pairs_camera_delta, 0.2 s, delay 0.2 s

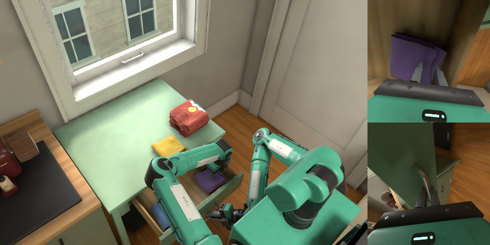R 119 417 1299, -80 13 58, 37 88 31, 10. L 162 255 1448, -5 66 75, 77 -46 45, 30. Base. Camera 1912, 1 -67 -74

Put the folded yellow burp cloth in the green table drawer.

R: position x=+1 y=+0 z=+0 rotation rx=-0.1 ry=+0.0 rz=+0.2 grip=-10 | L: position x=+1 y=-12 z=-12 rotation rx=+0.7 ry=+0.9 rz=-0.4 | base forward=+0 left=+0 turn_left=+0.0
